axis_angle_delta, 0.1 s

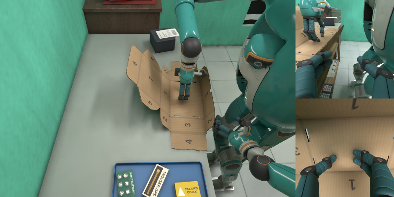R 349 -38 819, 1 1 -100, 7 100 1, 40, tips 0 -29 145, 12 27 146, -12 28 147. L 194 130 842, 7 -94 -33, -100 -7 -2, 61, tips 0 40 145, 12 -39 147, -12 -38 147. Base. Camera 514 585 1500, -1 -65 -76, -100 2 0

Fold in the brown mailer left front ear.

right position: -0.2 -0.3 -1.0; rotation: -0.86 0.25 0.45 0.7; gripper: 4.3; thumb: 0.0 -0.1 0.1; index: 0.0 0.2 0.1; middle: 0.0 0.1 0.1
left position: 0.0 2.1 0.0; rotation: 0.25 0.05 -0.97 6.7; gripper: 6.2; thumb: 0.0 0.0 0.0; index: 0.0 -0.1 0.0; middle: 0.0 0.0 0.0
base: 0.0 0.0 0.0
